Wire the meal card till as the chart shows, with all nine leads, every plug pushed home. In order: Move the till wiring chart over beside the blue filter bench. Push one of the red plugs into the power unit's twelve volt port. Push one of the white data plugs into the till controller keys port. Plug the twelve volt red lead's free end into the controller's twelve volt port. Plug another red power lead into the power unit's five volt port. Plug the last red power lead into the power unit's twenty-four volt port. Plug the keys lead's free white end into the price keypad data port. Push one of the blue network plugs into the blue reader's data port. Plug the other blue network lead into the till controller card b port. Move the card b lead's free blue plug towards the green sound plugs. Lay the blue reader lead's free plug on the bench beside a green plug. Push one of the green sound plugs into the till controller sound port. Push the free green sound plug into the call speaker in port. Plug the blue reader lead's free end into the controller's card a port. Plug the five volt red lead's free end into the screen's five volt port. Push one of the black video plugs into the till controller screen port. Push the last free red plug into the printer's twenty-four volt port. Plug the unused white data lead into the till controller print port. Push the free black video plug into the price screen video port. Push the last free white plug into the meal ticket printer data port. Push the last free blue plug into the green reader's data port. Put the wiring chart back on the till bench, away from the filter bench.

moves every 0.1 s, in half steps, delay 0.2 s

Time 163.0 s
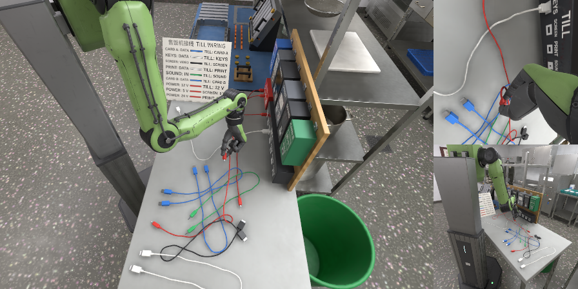C551 R519675382457567439571566523002t514535624i516558626m507545562r490543555e468618357

B499500517
R499500498
hold
hold
hold
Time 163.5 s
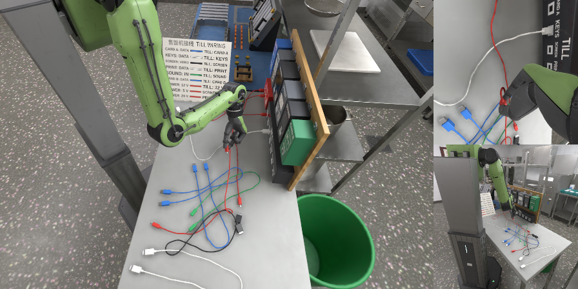C551 R520675387461567437570566527002t514535624i516558626m507545562r490543555e471618360

hold
E501500
E515503
E544508
E579515
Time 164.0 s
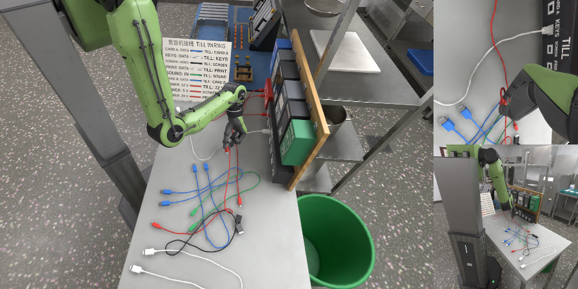C551 R520675387461567437570566527002t514535624i516558626m507545562r490543555e471618359

E608521
E622524
E620524
E601520
E568513
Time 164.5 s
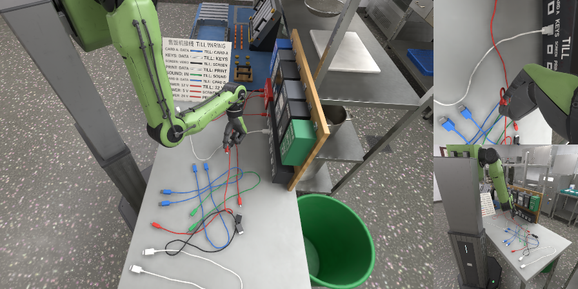C551 R520675387461567437570566527002t514535624i516558626m507545562r490543555e471618359

hold
hold
hold
hold
hold
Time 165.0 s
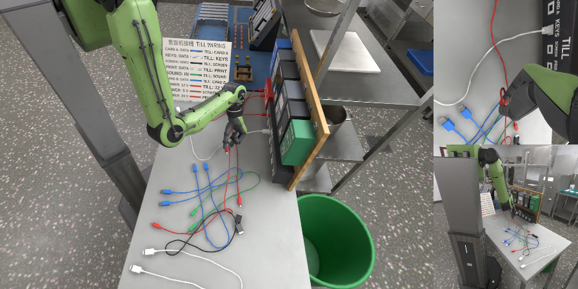C551 R520675387461567437570566527002t514535624i516558626m507545562r490543555e471618359

hold
R512496524507494496500
R525492549514486494500
R531490563519480491500t502508498i502490497
R532492568522476490500
R530492569520474487500
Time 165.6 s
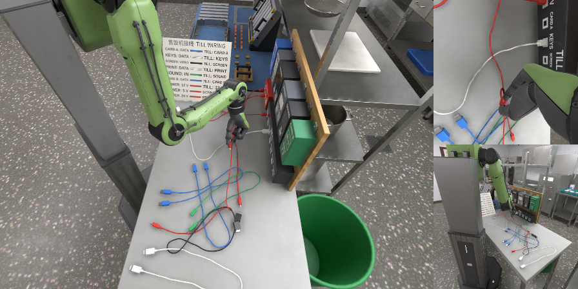C551 R524674396470574440569560539002t514535624i516558626m507545562r490543555e472619363

R528490567520472487500
R526490566519472487500
R525492564519472487500
R523494563517472484500
R522494561515472484500
